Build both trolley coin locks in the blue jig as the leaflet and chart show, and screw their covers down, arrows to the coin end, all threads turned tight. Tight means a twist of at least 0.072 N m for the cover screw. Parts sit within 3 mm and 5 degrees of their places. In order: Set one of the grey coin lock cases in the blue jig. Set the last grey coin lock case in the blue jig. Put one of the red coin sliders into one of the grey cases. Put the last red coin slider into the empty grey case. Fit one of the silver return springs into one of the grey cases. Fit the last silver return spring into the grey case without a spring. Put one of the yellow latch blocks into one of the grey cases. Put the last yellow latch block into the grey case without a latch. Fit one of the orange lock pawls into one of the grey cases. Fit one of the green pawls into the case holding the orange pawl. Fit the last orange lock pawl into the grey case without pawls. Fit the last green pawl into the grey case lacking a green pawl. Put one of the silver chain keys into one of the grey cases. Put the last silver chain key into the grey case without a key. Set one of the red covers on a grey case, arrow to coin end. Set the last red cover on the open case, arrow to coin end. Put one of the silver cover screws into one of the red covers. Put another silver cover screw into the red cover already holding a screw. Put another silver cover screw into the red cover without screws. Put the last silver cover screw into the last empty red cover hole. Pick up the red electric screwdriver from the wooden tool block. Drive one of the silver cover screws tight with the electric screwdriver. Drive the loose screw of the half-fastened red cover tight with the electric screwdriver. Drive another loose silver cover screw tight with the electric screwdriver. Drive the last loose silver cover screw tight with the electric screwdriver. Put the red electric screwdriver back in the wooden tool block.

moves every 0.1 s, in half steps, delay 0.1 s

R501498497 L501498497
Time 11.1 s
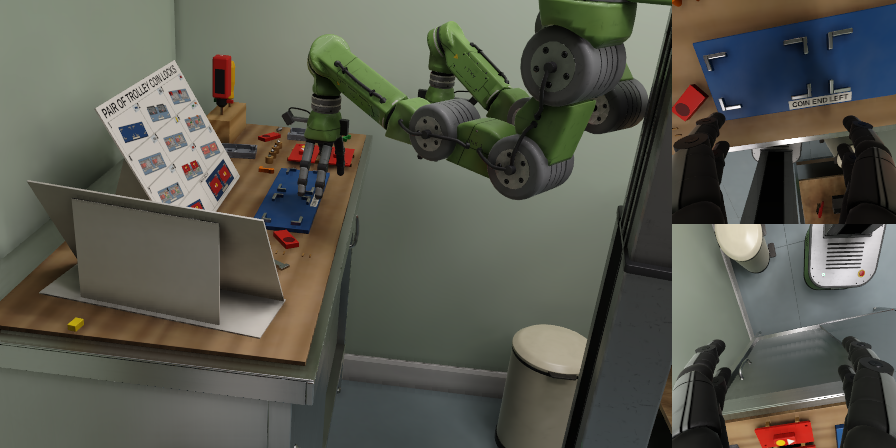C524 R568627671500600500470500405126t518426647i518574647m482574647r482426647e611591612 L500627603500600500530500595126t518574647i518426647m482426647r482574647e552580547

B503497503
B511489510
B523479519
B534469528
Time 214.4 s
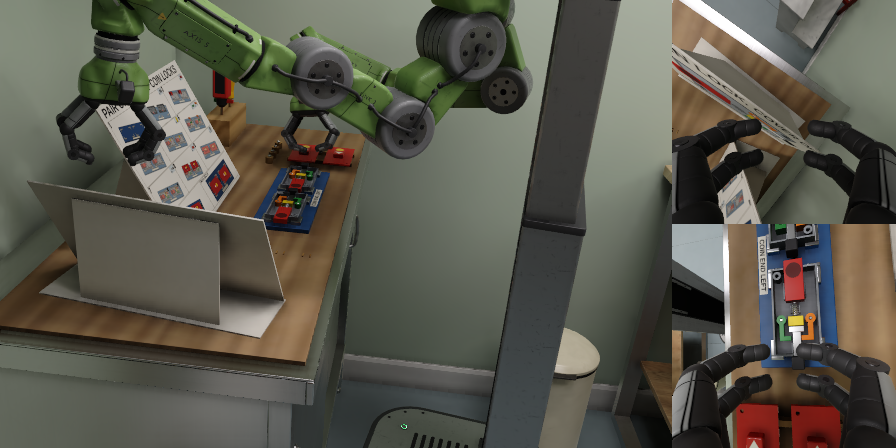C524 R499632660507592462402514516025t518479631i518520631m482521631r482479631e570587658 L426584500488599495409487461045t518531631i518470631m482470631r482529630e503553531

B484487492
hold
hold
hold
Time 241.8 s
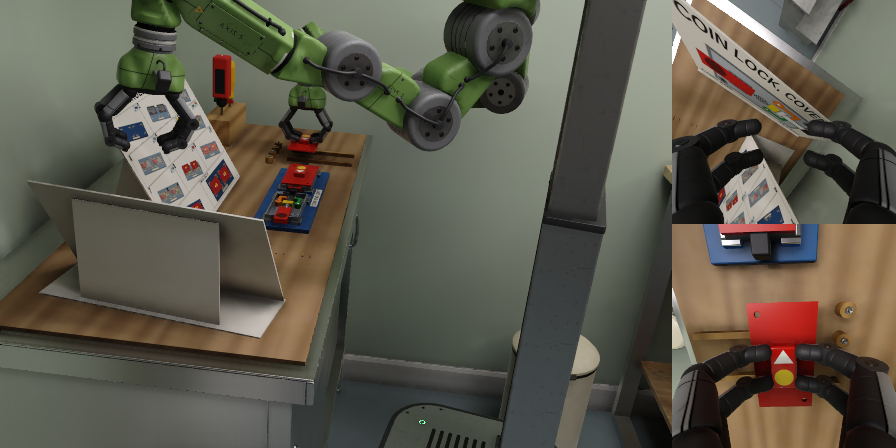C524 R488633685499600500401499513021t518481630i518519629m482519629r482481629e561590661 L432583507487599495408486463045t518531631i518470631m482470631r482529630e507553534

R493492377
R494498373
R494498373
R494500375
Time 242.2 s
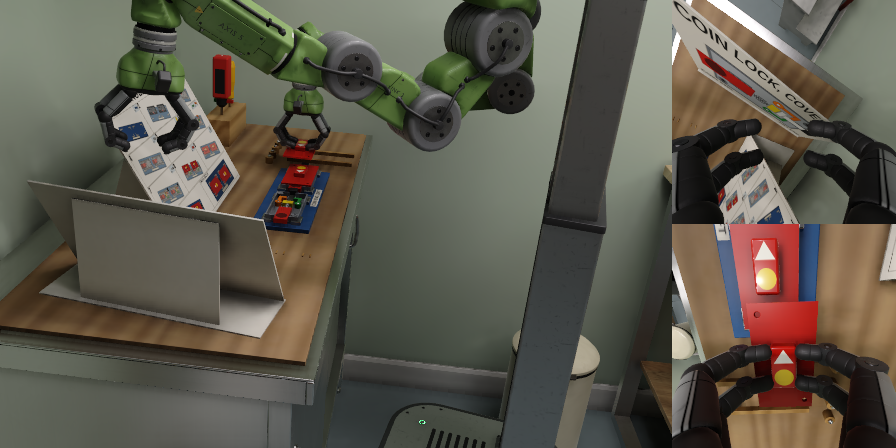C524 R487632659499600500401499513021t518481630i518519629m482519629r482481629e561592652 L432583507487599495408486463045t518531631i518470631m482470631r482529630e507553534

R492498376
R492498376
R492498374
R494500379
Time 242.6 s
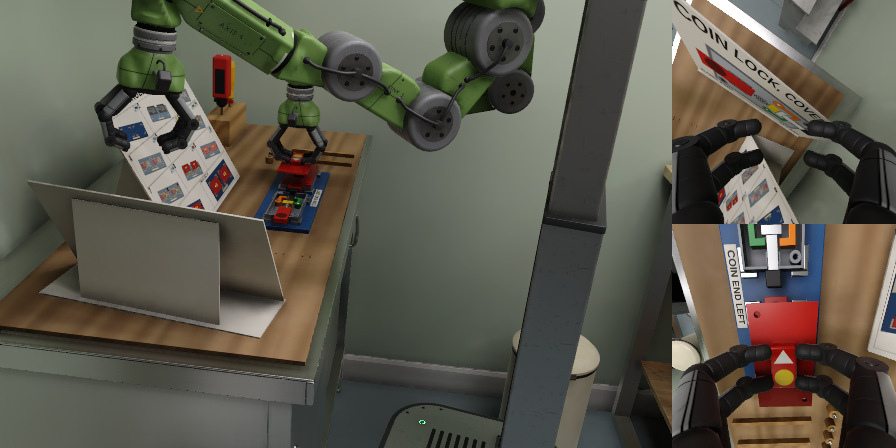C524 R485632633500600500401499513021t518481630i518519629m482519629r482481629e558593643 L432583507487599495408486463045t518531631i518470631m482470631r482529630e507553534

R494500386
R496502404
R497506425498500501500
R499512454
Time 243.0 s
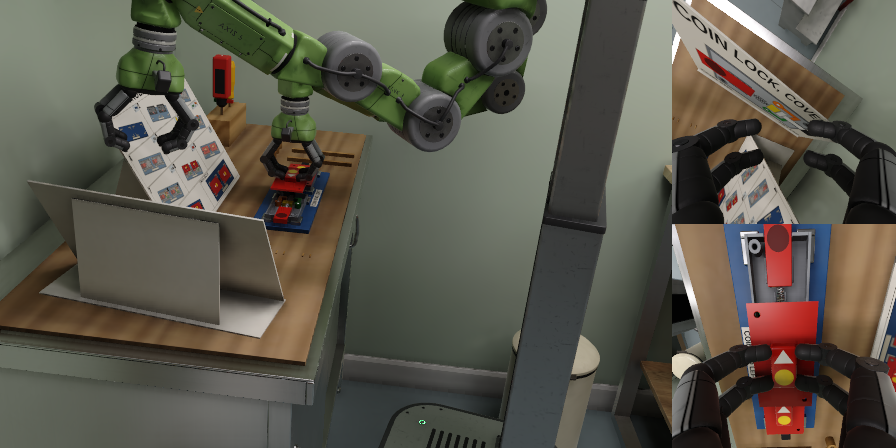C524 R484633611500600500401500513021t518481630i518519629m482519629r482481629e554593634 L432583507487599495408486463045t518531631i518470631m482470631r482529630e507553534

R500516477
R503510490
hold
R503498501
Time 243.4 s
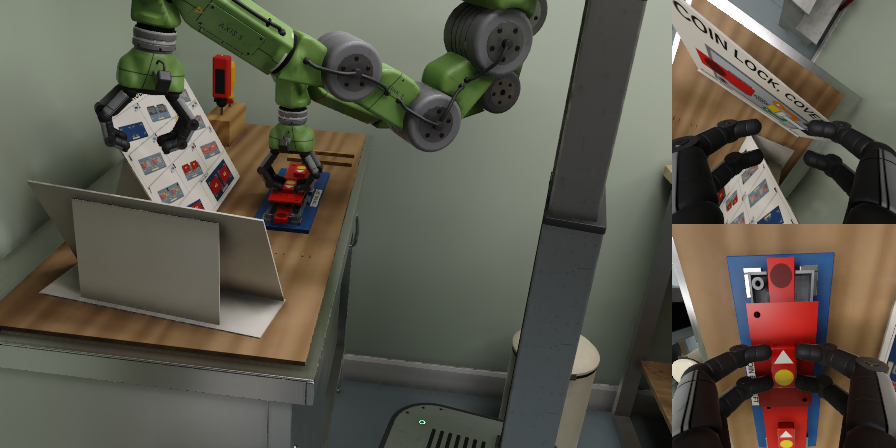C524 R483635606500600500401500513021t518481630i518519629m482519629r482481629e553595633 L432583507487599495408486463045t518531631i518470631m482470631r482529630e507553534

hold
R502500499
R502502487499500498500
R499504473
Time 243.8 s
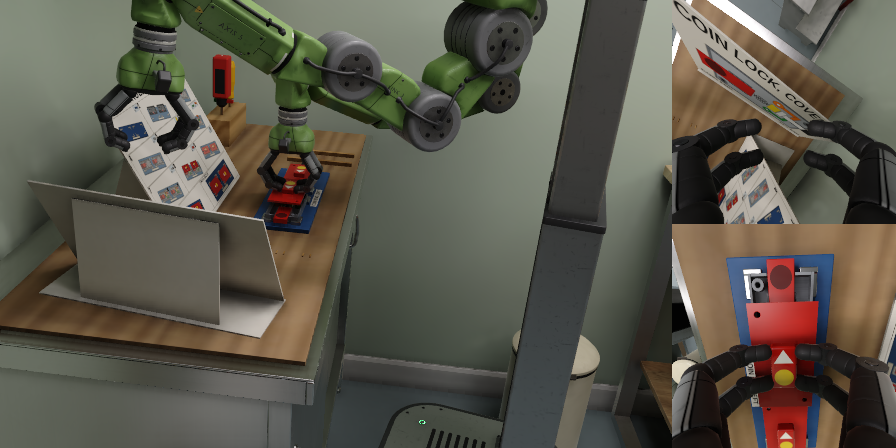C524 R483636606500600500401500513021t518481630i518519629m482519629r482481629e553595633 L432583507487599495408486463045t518531631i518470631m482470631r482529630e507553534

R498504469
R499504473
R502504482498500501500
R503504490
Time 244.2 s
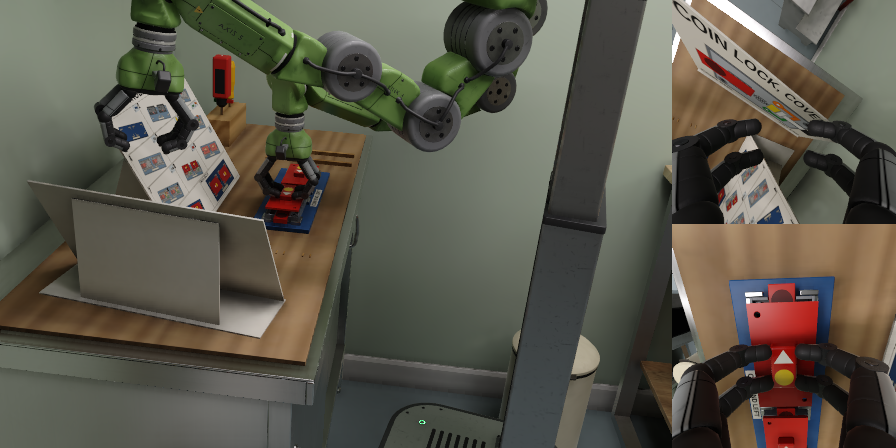C524 R482637599501600500401501513021t518481630i518519629m482519629r482481629e551594629 L432583507487599495408486463045t518531631i518470631m482470631r482529630e507553534

R503504497
R502504499
R501504502
R503504503
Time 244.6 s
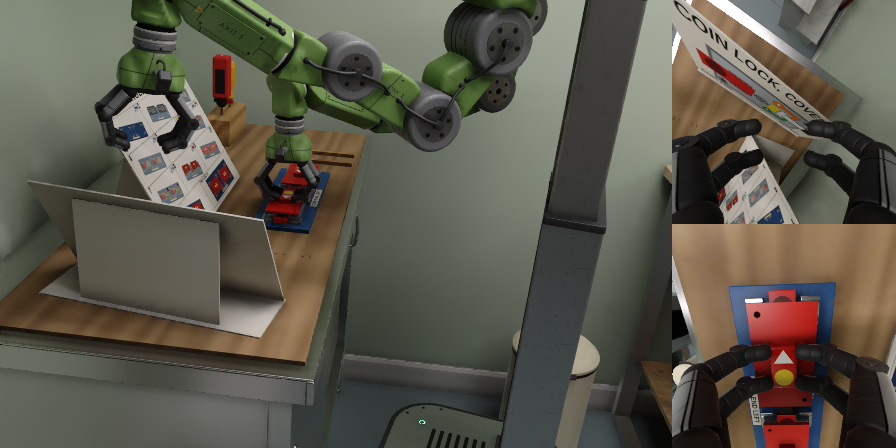C524 R482638598501600499401501513021t518481630i518519629m482519629r482481629e551595629 L432583507487599495408486463045t518531631i518470631m482470631r482529630e507553534

R503502503
R503502503
R503502503
hold
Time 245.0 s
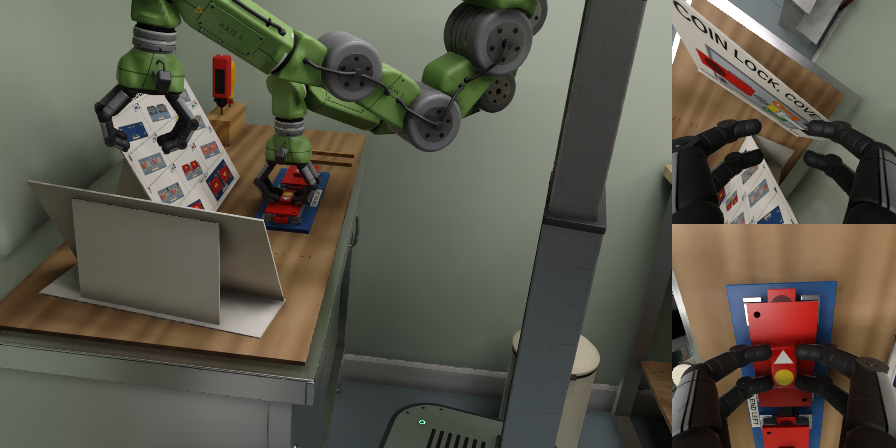C524 R482639599501600499401501513021t518481630i518519629m482519629r482481629e551596629 L432583507487599495408486463045t518531631i518470631m482470631r482529630e507553534

hold
R503500501
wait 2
Rt500502499i500497499m500497499r500504499
Rt500500501i500499500m500499500r500501500
Rt500499500i500501500m500501500r500499500
Rt500498500i500502500m500502500r500498500
Rt500498500i500502500m500502500r500498500
Rt500497500i500503500m500503500r500497500
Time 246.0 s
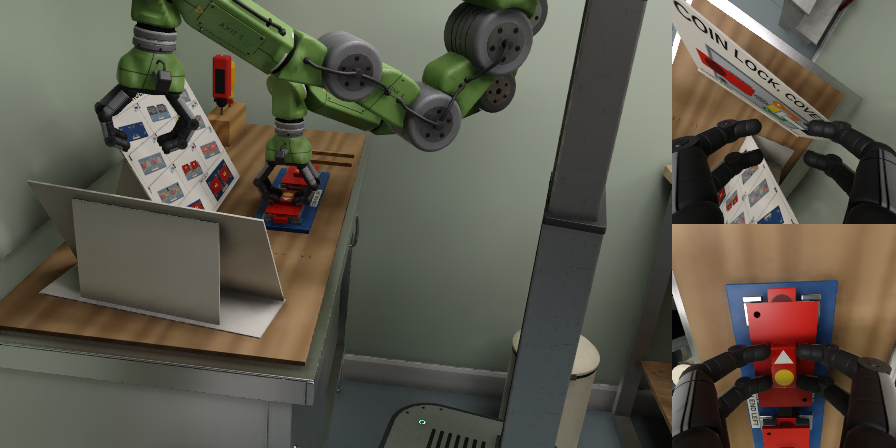C524 R482639599501600499401501513026t518479630i518521630m482521629r482479630e551596630 L432583507487599495408486463045t518531631i518470631m482470631r482529630e507553534

hold
Rt500498500i500502500r500498500
Ri500502501m500501501
Rt500499501m500501501r500499501
R503496501m500501501r500499501
R503488501
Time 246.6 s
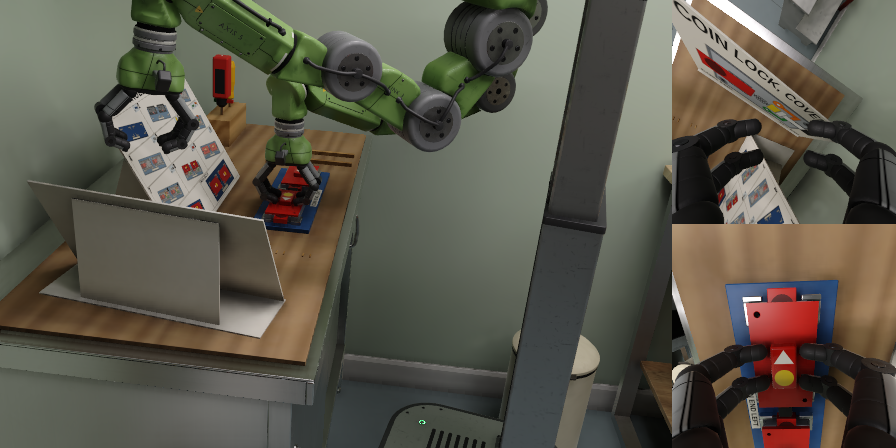C524 R482639599501600499401501513031t518476630i518524630m482523630r482477630e551596630 L432583507487599495408486463045t518531631i518470631m482470631r482529630e507553534

R504476505
R506462511
R504458518
R505460521
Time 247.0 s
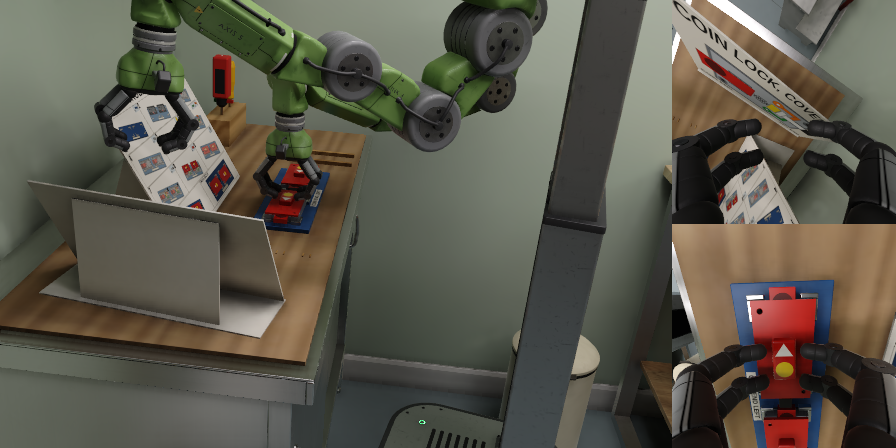C524 R483634600500600499401500513032t518476631i518524631m482524630r482476631e551593630 L432583507487599495408486463045t518531631i518470631m482470631r482529630e507553534

R505472520
hold
hold
R503498501
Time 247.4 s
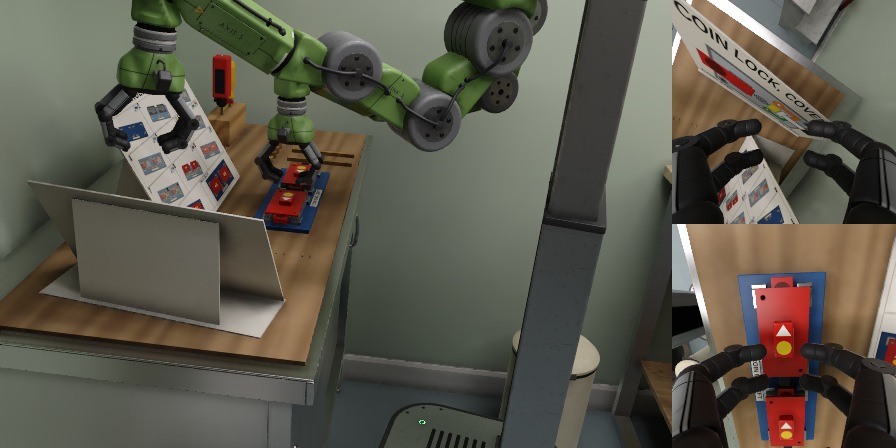C524 R483630603500600499401501513032t518476631i518524631m482524630r482476631e551591631 L432583507487599495408486463045t518531631i518470631m482470631r482529630e507553534

hold
hold
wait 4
R502496518502500499500t500506500i500495500m500495500r500505500
R499496540
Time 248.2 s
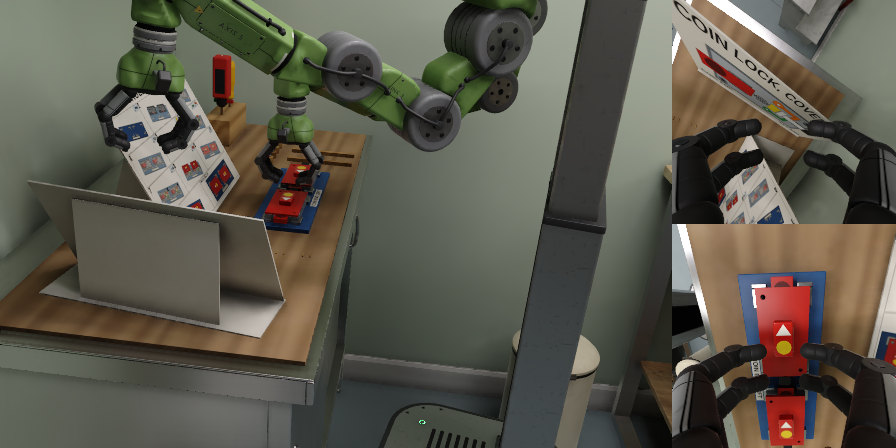C524 R483630603501600499401501513032t518476631i518524631m482524630r482476631e551590631 L432583507487599495408486463045t518531631i518470631m482470631r482529630e507553534

R496498567503498501500i500495500r500505500
R494498591504496501500t500503500i500495500m500495500r500505500
R491498613506494500500i500495500m500495500r500505500
R489498627506494500500t500502500
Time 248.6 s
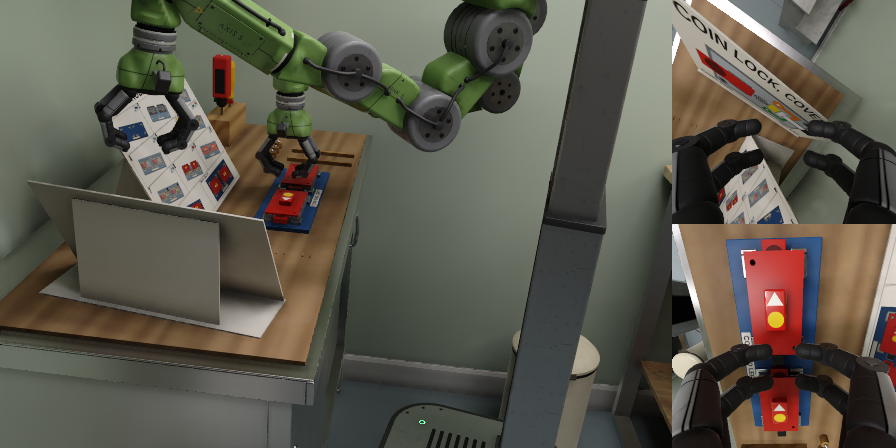C524 R481629618500600501401500511020t518482631i518518631m482518630r482482631e552590638 L432583507487599495408486463045t518531631i518470631m482470631r482529630e507553534

R489498633509494501500t500503500
R488496636509492501500t500501499i500497499m500497499r500503499
R490498635511492500500i500499500m500499500r500501500
R487496634511492500500t500500499i500498499m500498499r500503499
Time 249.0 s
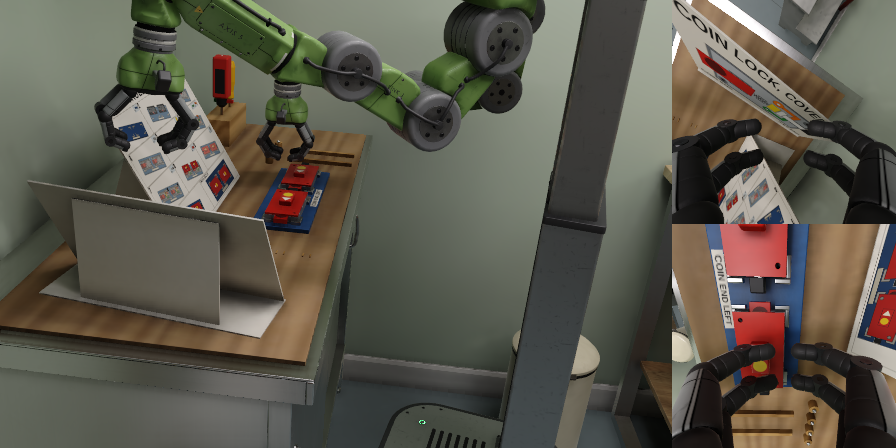C524 R479629642500600506400500507014t518485631i518515630m482515630r482485630e552590645 L432583507487599495408486463045t518531631i518470631m482470631r482529630e507553534

R487496634511492500500t500503499i500495498m500495498r500505498
R488496636511490500500t500501501i500501501m500501501r500499501
R488498636511490500500i500502501r500498501
R488498636509492501500
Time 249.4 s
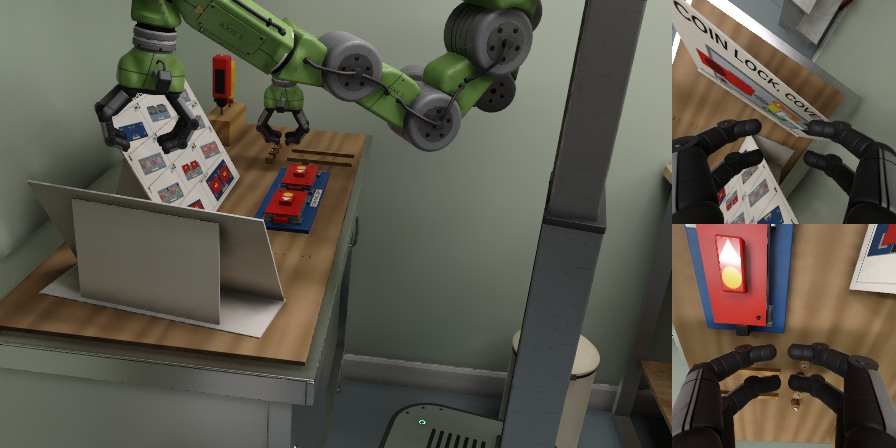C524 R475629673499599513400499499010t518486630i518512630m482512629r482488630e549588657 L432583507487599495408486463045t518531631i518470631m482470631r482529630e507553534

R489502633508492499500
R489506631509492501500
R490516618509494501500
R493522600507496502500
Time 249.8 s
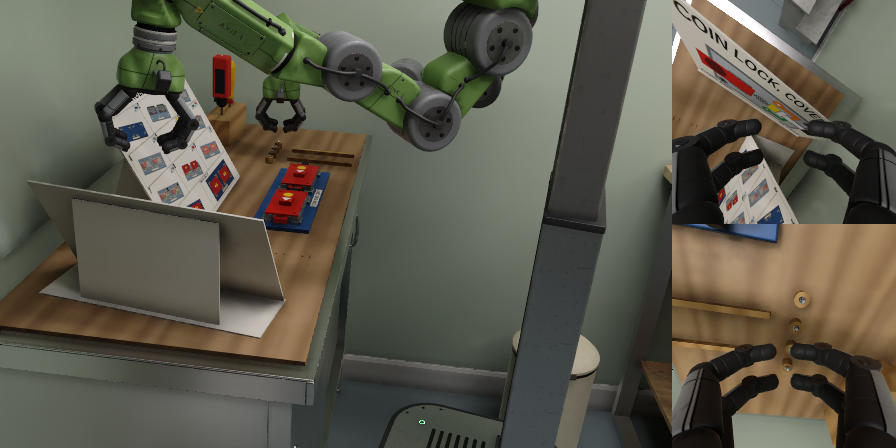C524 R472630700499598518400500494013t518485631i518515631m482514631r482486631e544587668 L432583507487599495408486463045t518531631i518470631m482470631r482529630e507553534

R494522574
R496518548503498501500
R500512523
hold
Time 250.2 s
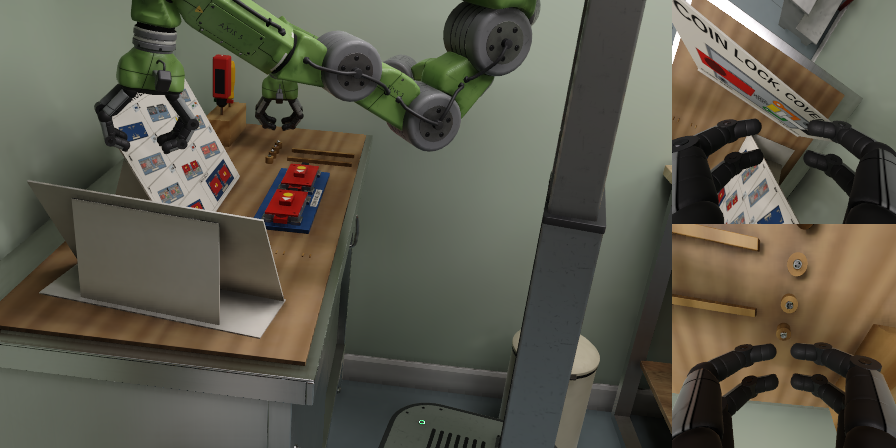C524 R470634714499598520400501492013t518485631i518515631m482514631r482486631e542587673 L432583507487599495408486463045t518531631i518470631m482470631r482529630e507553534

hold
hold
hold
hold
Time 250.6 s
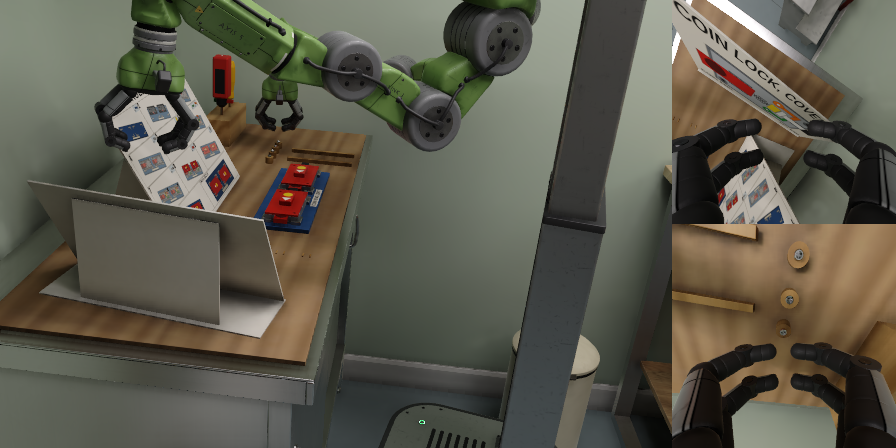C524 R470634714499598521400500492013t518485631i518515631m482514631r482486631e542587673 L432583507487599495408486463045t518531631i518470631m482470631r482529630e507553534

hold
R502500499
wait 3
R504510501
R504522499
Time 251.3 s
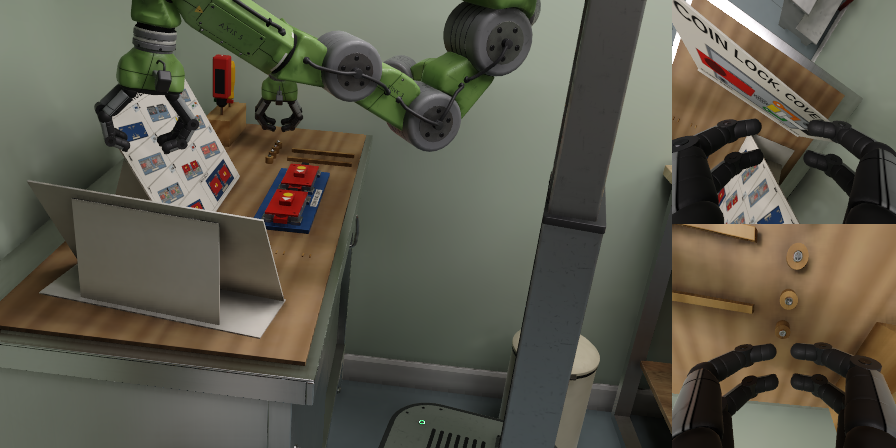C524 R470635714498598521400500492013t518485631i518515631m482514631r482486631e542587673 L432583507487599495408486463045t518531631i518470631m482470631r482529630e507553534

R504528499
R503524501
R504520501
R504514501
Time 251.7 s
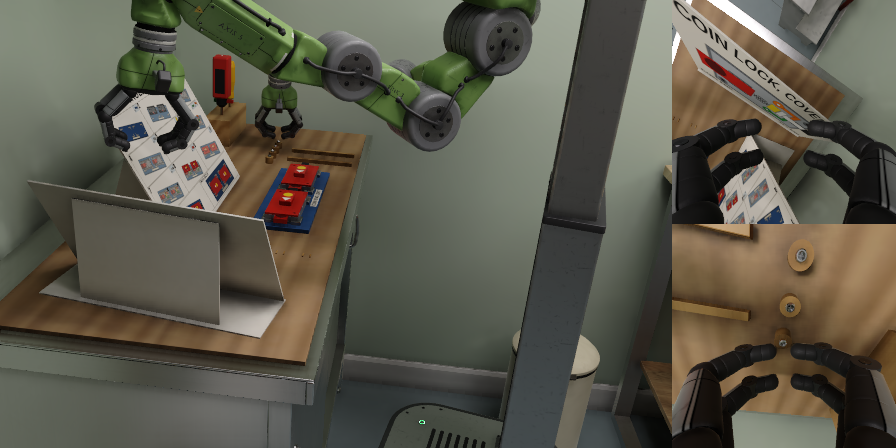C524 R470640714499598521400500492013t518485631i518515631m482514631r482486631e542589672 L432583507487599495408486463045t518531631i518470631m482470631r482529630e507553534

R504508501
R503502501
Re501474497
Re501474497
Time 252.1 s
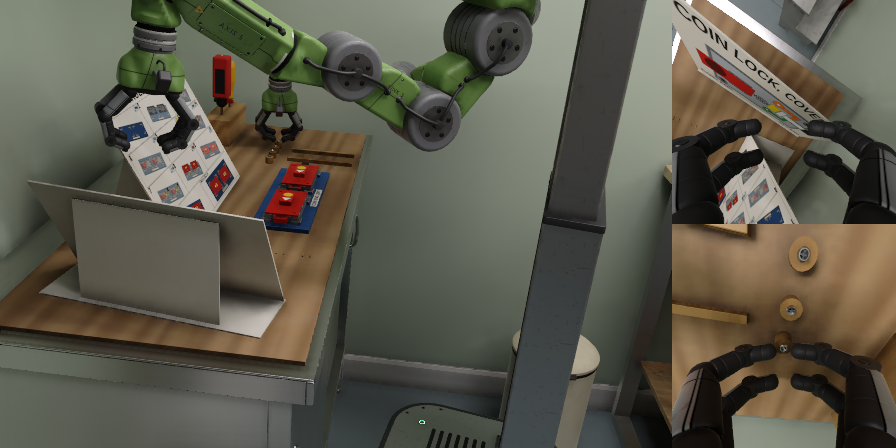C524 R470642714499598521400500492013t518485631i518515631m482514631r482486631e543590672 L432583507487599495408486463045t518531631i518470631m482470631r482529630e507553534

hold
hold
Rt500503500i500497500m500497500r500503500
Rt500506500i500495500m500495500r500505500
Rm500495500r500505500
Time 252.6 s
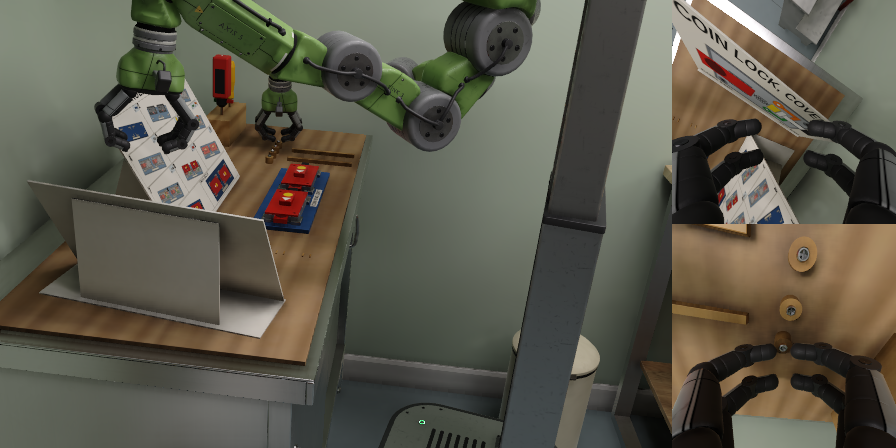C524 R470642713498598521400500492012t518486631i518514631m482514631r482486631e543588672 L432583507487599495408486463045t518531631i518470631m482470631r482529630e507553534

Rt500504500i500495500m500495500r500505500
Rt500504500i500495500m500495500r500505500
Rt500499500i500500499m500495500r500505500
Rt500501498i500497498m500498499r500501499
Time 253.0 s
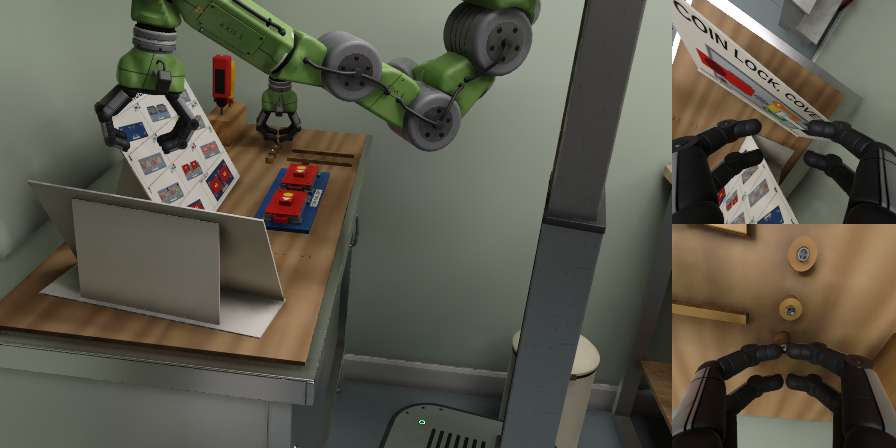C524 R470641714498598521400500492003t518491632i518510632m482508631r482493631e543588672 L432583507487599495408486463045t518531631i518470631m482470631r482529630e507553534

Rt500503497i500494496m500496497r500504497
Rm500496496r500504496
Rt500504498i500493497m500495497r500505497
R504492501
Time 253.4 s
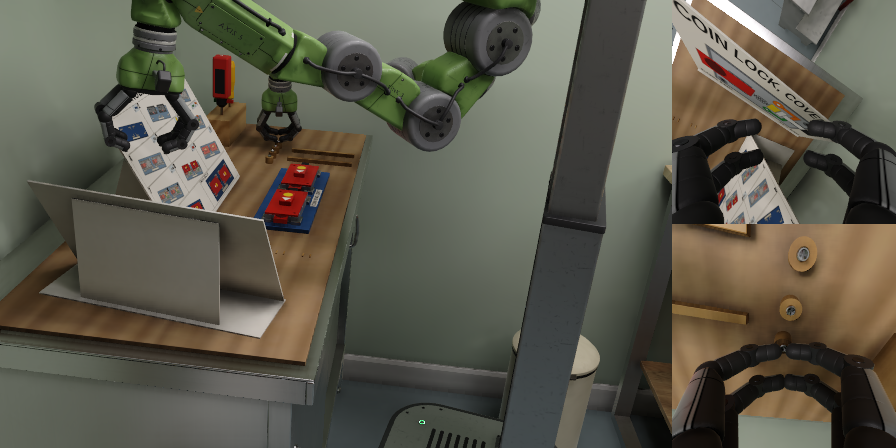C524 R470642714498598521400500492003t518491631i518510631m482506630r482494630e543588672 L432583507487599495408486463045t518531631i518470631m482470631r482529630e507553534

R504484501
R504476499t500505497
R505474496
R507466478
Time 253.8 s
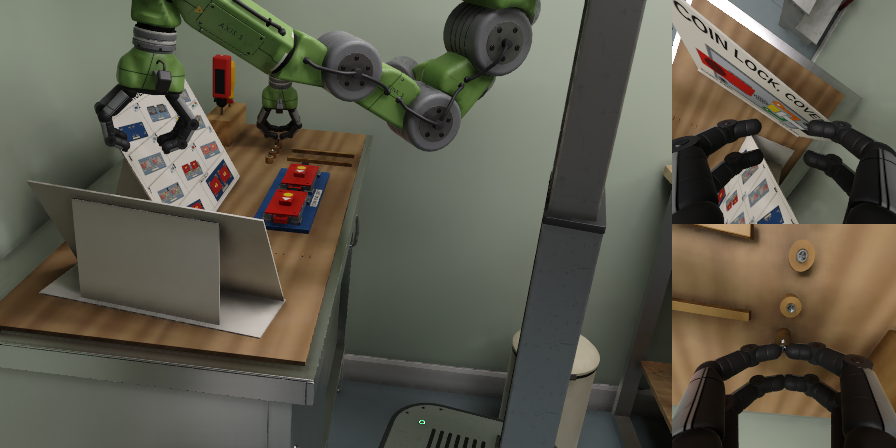C524 R470638713498598521400500492003t518490631i518509631m482506630r482494630e543587672 L432583507487599495408486463045t518531631i518470631m482470631r482529630e507553534

R513462457
R520466425
R526478398
R529490377500498500500
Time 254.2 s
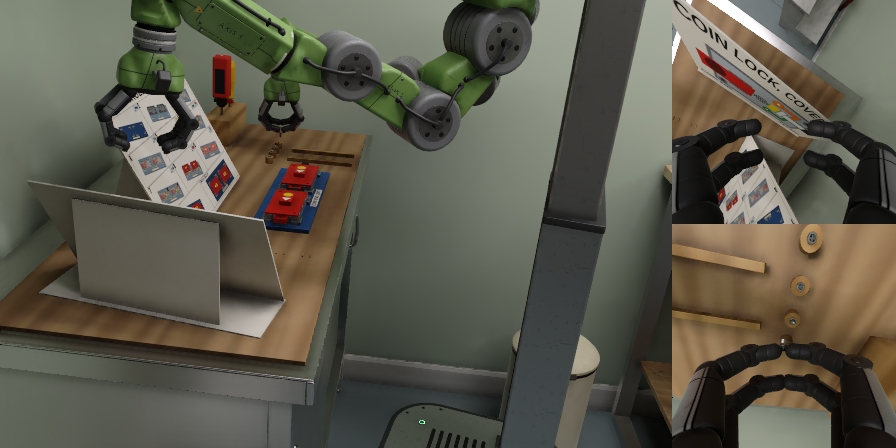C524 R473632702498598521400500492003t518490631i518509631m482506630r482494630e548588665 L432583507487599495408486463045t518531631i518470631m482470631r482529630e507553534

R531498370
R532502372
R531502377
R527504395
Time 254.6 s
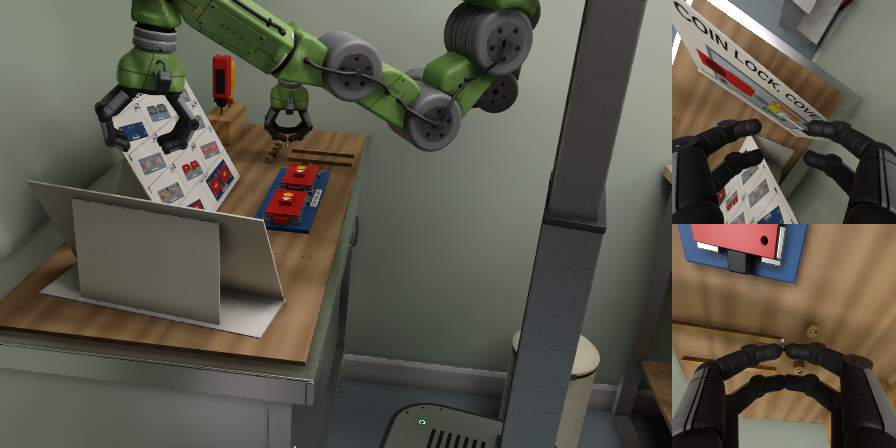C524 R479631676497598521400499491003t518490631i518509631m482506630r482494630e556592654 L432583507487599495408486463045t518531631i518470631m482470631r482529630e507553534

R521508416
R514512444
R510516469
R506512487
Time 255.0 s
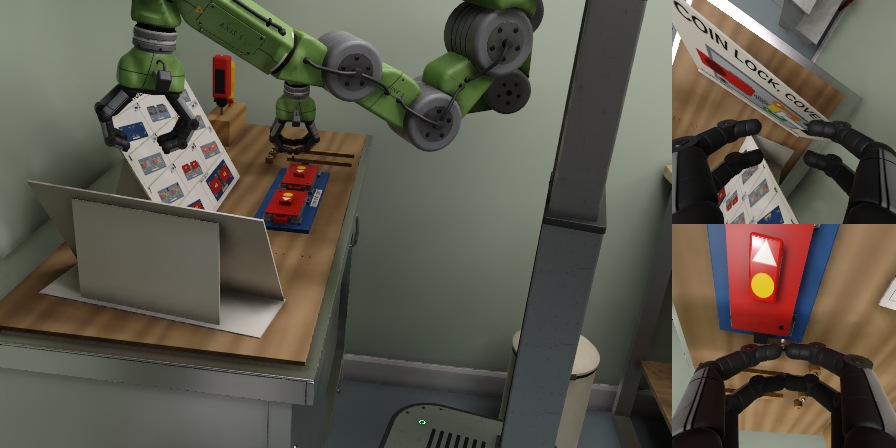C524 R483633661498598521400500491003t518491631i518509631m482506630r482494630e559594649 L432583507487599495408486463045t518531631i518470631m482470631r482529630e507553534

hold
hold
hold
hold
R503500503
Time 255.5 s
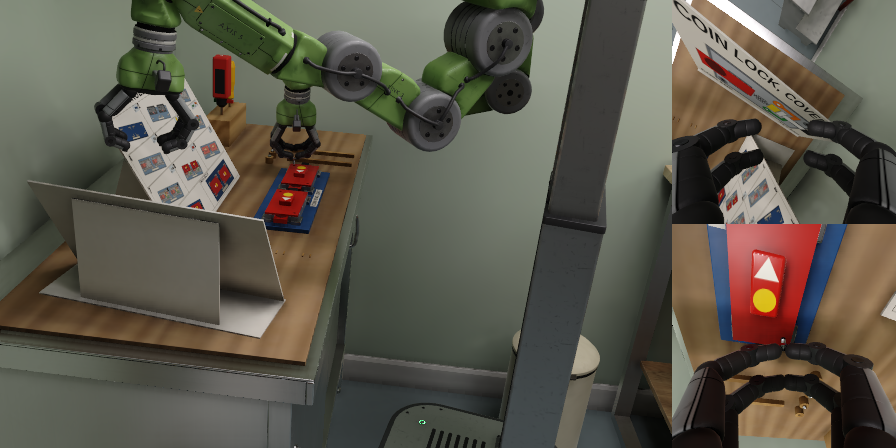C524 R483634660498598521400500491003t518491631i518509631m482506630r482494630e559594649 L432583507487599495408486463045t518531631i518470631m482470631r482529630e507553534

R503500503500502500500
R503502503
hold
R503502501
R503504501
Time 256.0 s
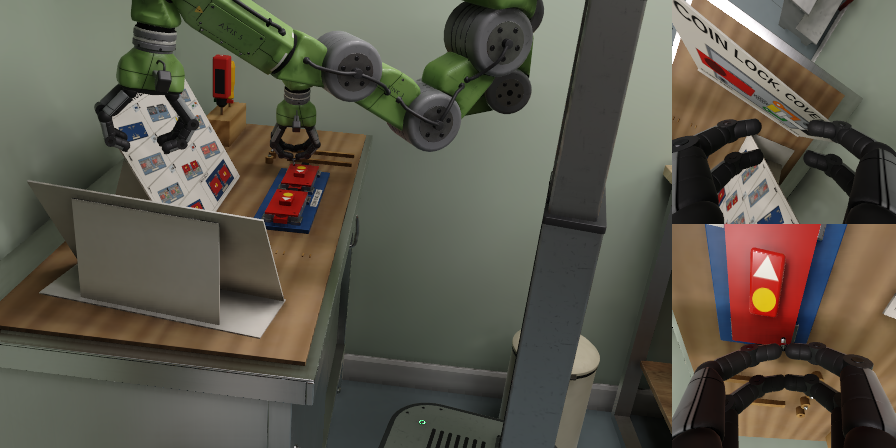C524 R483635660498598521400500492003t518491631i518509631m482506630r482494630e559594649 L432583507487599495408486463045t518531631i518470631m482470631r482529630e507553534

R504504501
R504504501
hold
hold
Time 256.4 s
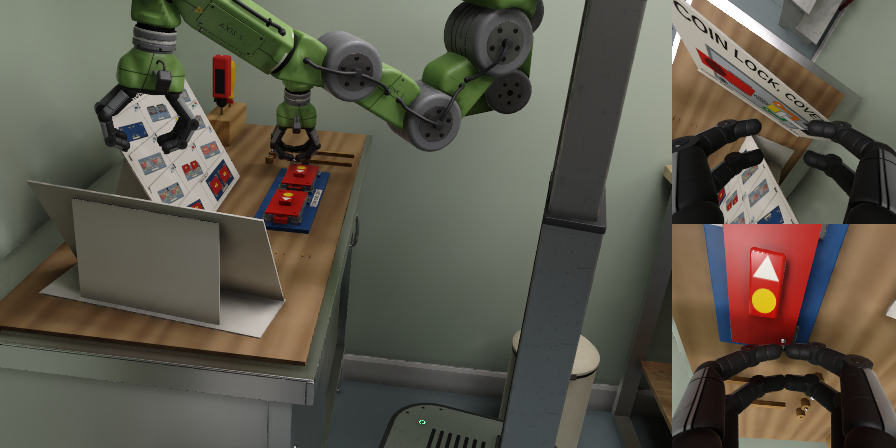C524 R483636660498598521400500492003t518491631i518509631m482506630r482494630e559595649 L432583507487599495408486463045t518531631i518470631m482470631r482529630e507553534

hold
R503500501
R503504501
R503504501
R503504501
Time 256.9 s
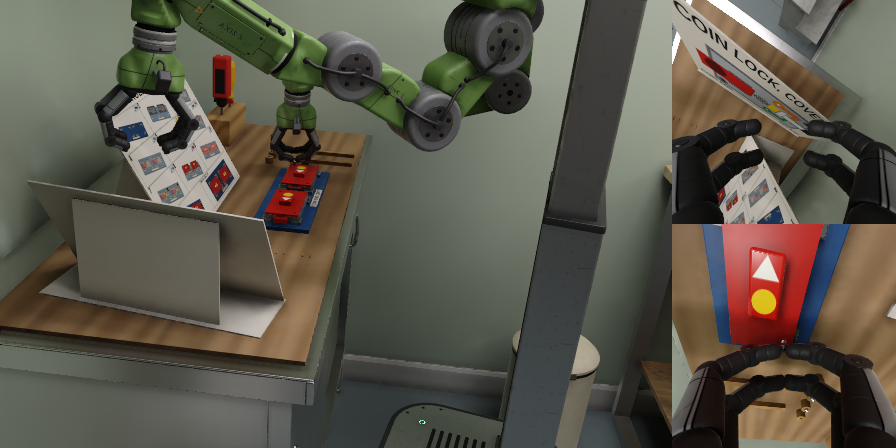C524 R483636660498598521400500492003t518491631i518509631m482506630r482494630e559596649 L432583507487599495408486463045t518531631i518470631m482470631r482529630e507553534

hold
hold
R503500503
hold
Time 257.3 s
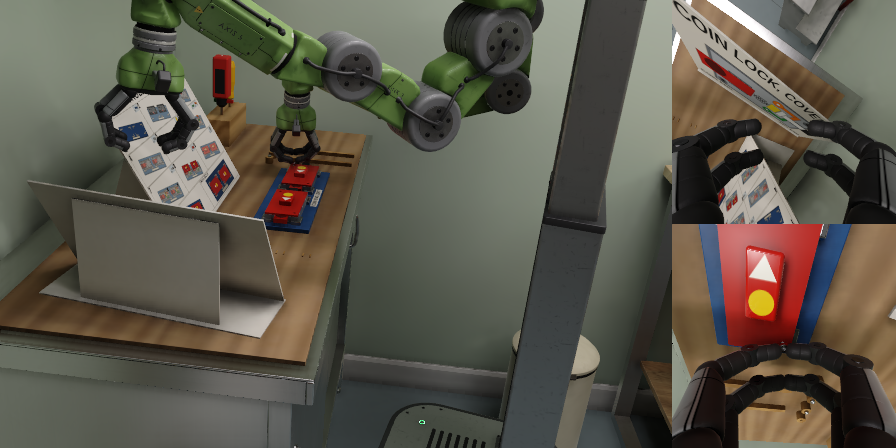C524 R483637660498598521400500492003t518491631i518510631m482506630r482494630e559596649 L432583507487599495408486463045t518531631i518470631m482470631r482529630e507553534

hold
Rt500503498i500494497m500497498r500503498
Rt500501499i500498499m500499499r500501499
Rt500499500i500501500m500501500r500499500
Rt500498500m500501500r500499500
Rt500497500i500503500m500502500r500498500
Rt500497500i500503500m500503500r500497500
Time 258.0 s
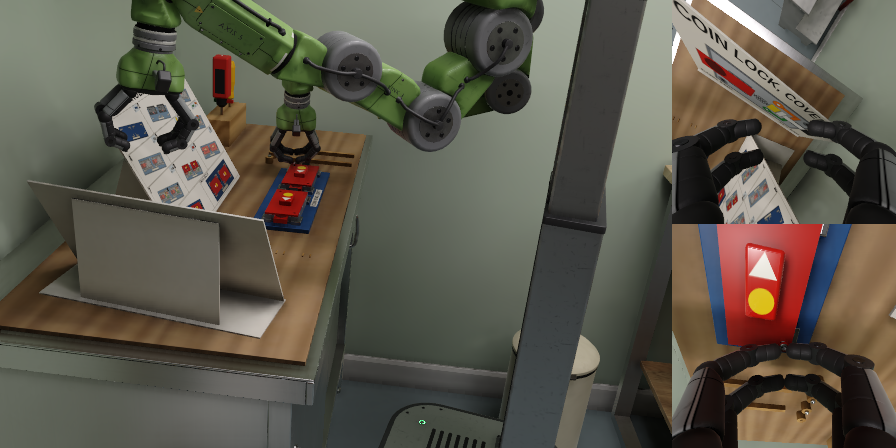C524 R483637661498598521400500492006t518489631i518511631m482508630r482492630e559596649 L432583507487599495408486463045t518531631i518470631m482470631r482529630e507553534

Rt500496500i500505500m500506500r500494500
Ri500503500
R502498499
Rm500502501r500498501
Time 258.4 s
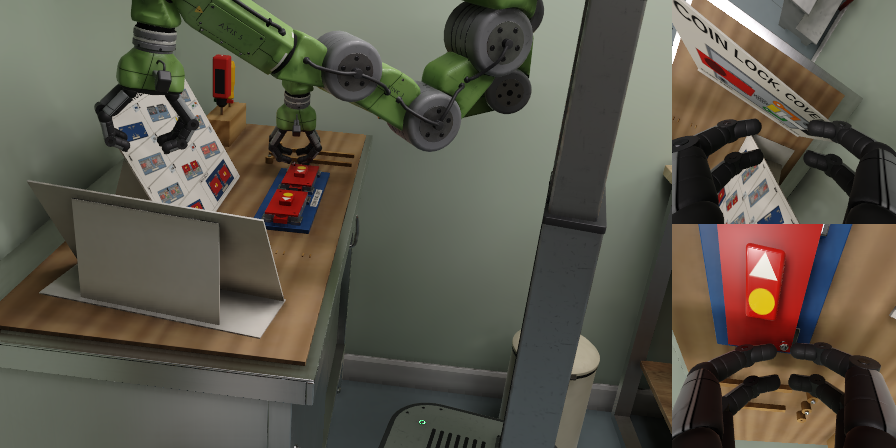C524 R483637660498598521400500492013t518485631i518515631m482513630r482487630e559596649 L432583507487599495408486463045t518531631i518470631m482470631r482529630e507553534

hold
R503494501
R503486501i500500499m500501500r500499500
R503478501
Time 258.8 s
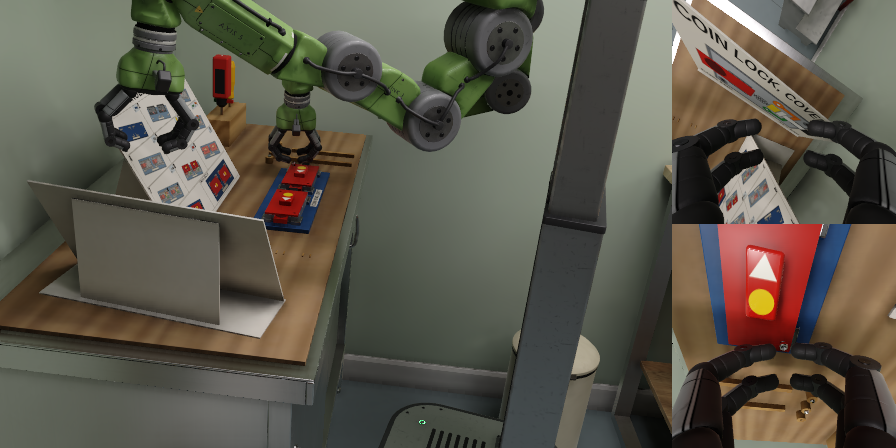C524 R483636660498598521400500492014t518485631i518515631m482514631r482486631e559595649 L432583507487599495408486463045t518531631i518470631m482470631r482529630e507553534

R504472501
R504470501
R503470501
R503482501
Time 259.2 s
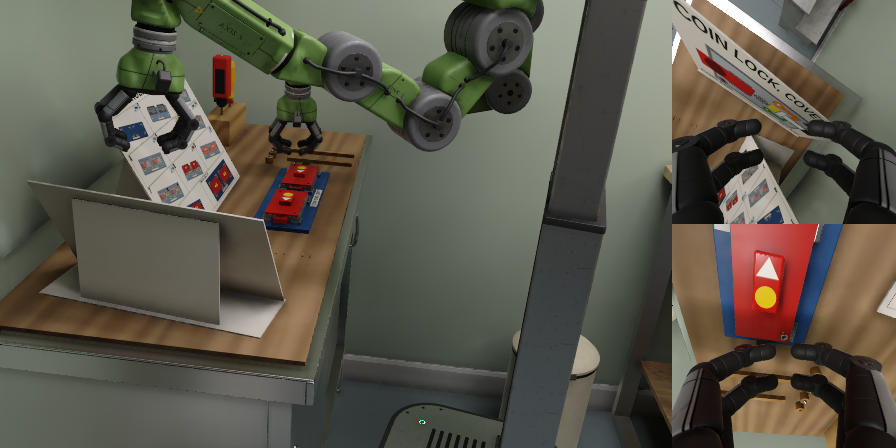C524 R483630660498598521400500492014t518485631i518515630m482514631r482485631e558592649 L432583507487599495408486463045t518531631i518470631m482470631r482529630e507553534

hold
R503498501
hold
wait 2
R499500515500494500500
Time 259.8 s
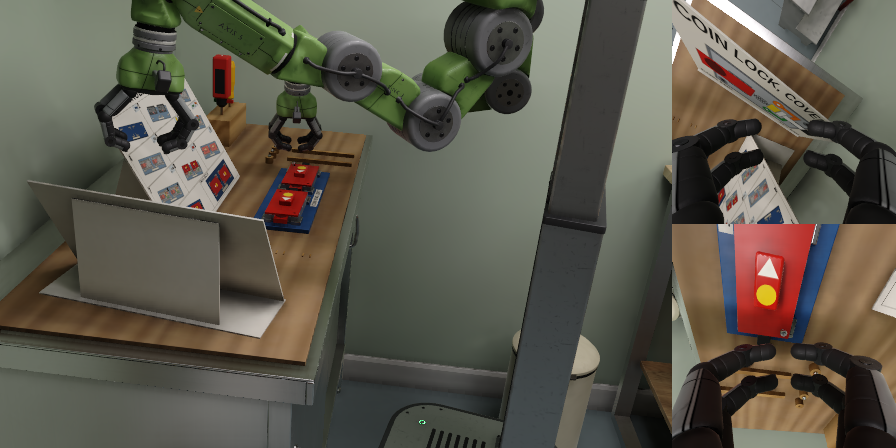C524 R483630660498598521400500492014t518485631i518515630m482514631r482485631e558592649 L432583507487599495408486463045t518531631i518470631m482470631r482529630e507553534

R492500532498488501500
R484498552498480501500
R477498567498470501500
R470500585498456501500
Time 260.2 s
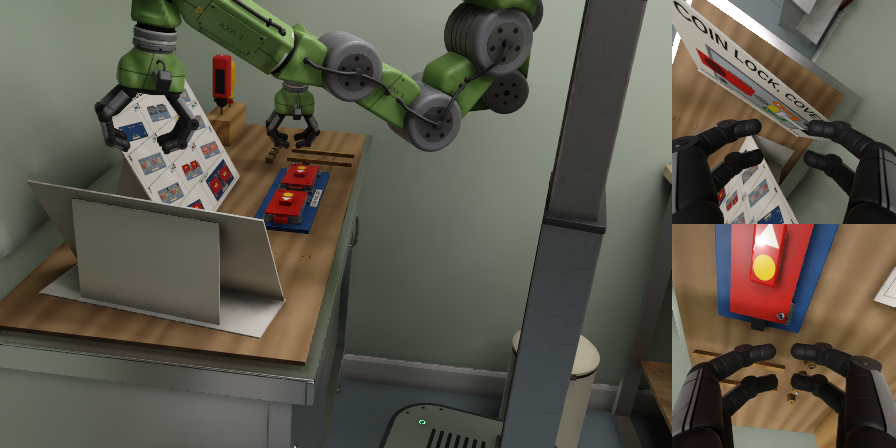C524 R480630667496598520402500482014t518485631i518515630m482515631r482485631e557592651 L432583507487599495408486463045t518531631i518470631m482470631r482529630e507553534

R462500598498444501500
R460502605500438500500
R460508603503436501500
R468514590503446503500
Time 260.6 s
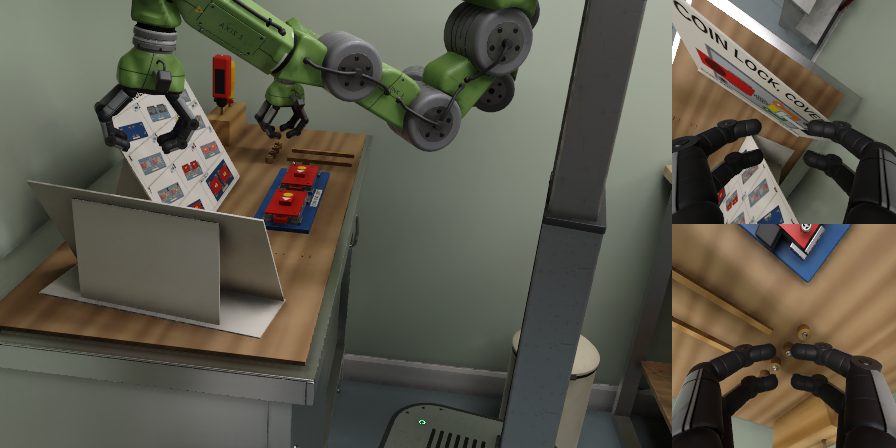C524 R472630687490598516416500446014t518485631i518515630m482515631r482485631e552590659 L432583507487599495408486463045t518531631i518470631m482470631r482529630e507553534

R473518575501458504500
R483516555501472504500
R490512537501482504500
R497508520
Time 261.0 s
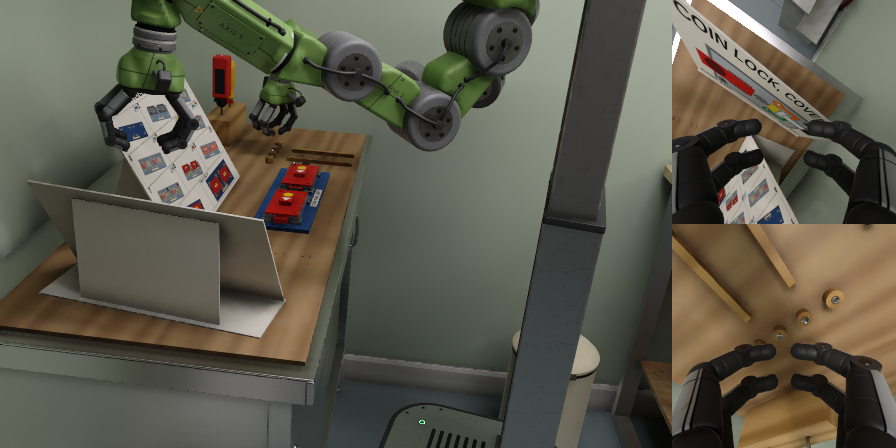C524 R466634701484598513435500424014t518485631i518515630m482515631r482485631e547589668 L432583507487599495408486463045t518531631i518470631m482470631r482529630e507553534

Re497476503
hold
hold
R504510501502500499500
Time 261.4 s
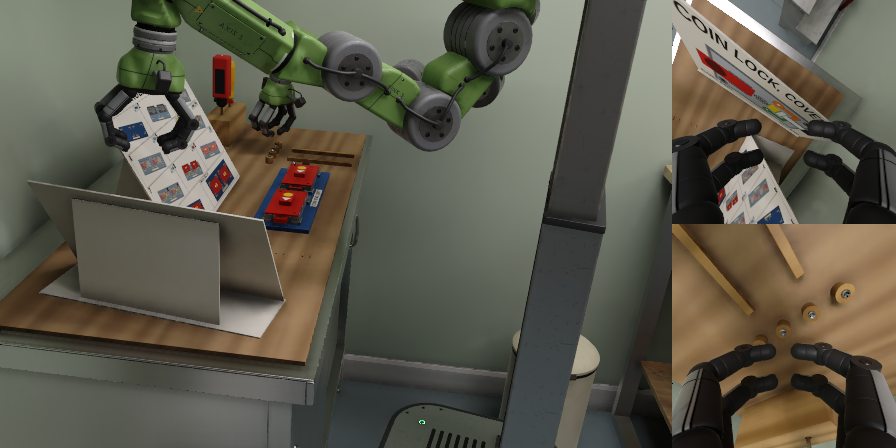C524 R466635702484598513435499424014t518485631i518515630m482515631r482485631e547588668 L432583507487599495408486463045t518531631i518470631m482470631r482529630e507553534

R504522501
R504528499
R502526499
R503520501
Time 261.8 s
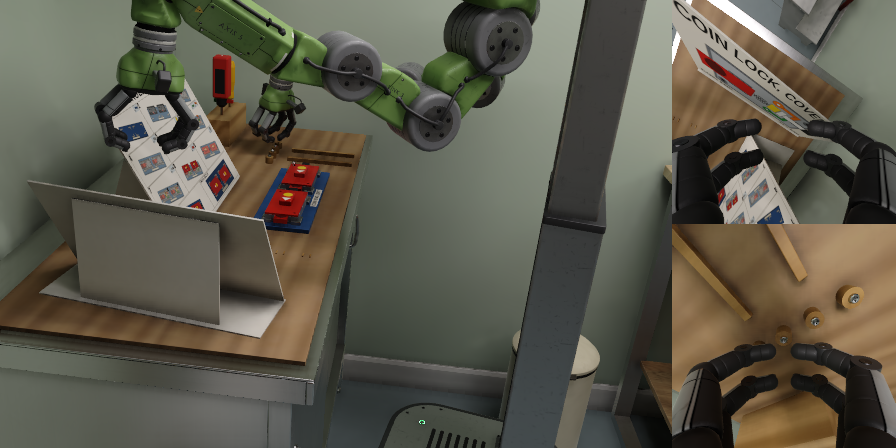C524 R466640702484598514435500424014t518485631i518515630m482515631r482485631e548590668 L432583507487599495408486463045t518531631i518470631m482470631r482529630e507553534

R504514501
R503506501
R503502501
hold
